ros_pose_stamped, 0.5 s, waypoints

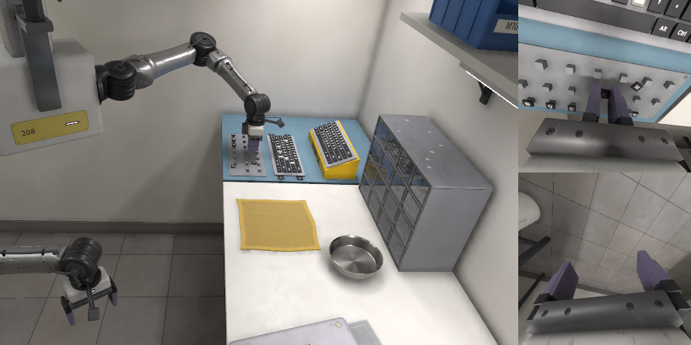R 561 -83 695, 0 0 -100, 0 -100 0, 94. L 249 652 795, 0 -1 -100, 84 -54 0, 15. Camera 1301 -225 1591, -63 55 -55, 61 79 9
right_pose: {position: {x: 0.5608, y: -0.0834, z: 0.6950}, orientation: {x: 1.000, y: 0.000, z: 0.000, w: 0.000}}
right_gripper: {position: 0.0940}
left_pose: {position: {x: 0.2486, y: 0.6515, z: 0.7955}, orientation: {x: 0.878, y: 0.480, z: -0.002, w: 0.003}}
left_gripper: {position: 0.0151}

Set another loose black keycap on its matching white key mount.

right_pose: {position: {x: 0.5607, y: -0.0830, z: 0.6949}, orientation: {x: 1.000, y: -0.005, z: 0.000, w: 0.000}}
left_pose: {position: {x: 0.3298, y: 0.7368, z: 0.7891}, orientation: {x: 0.878, y: 0.480, z: 0.001, w: 0.001}}
left_gripper: {position: 0.0001}
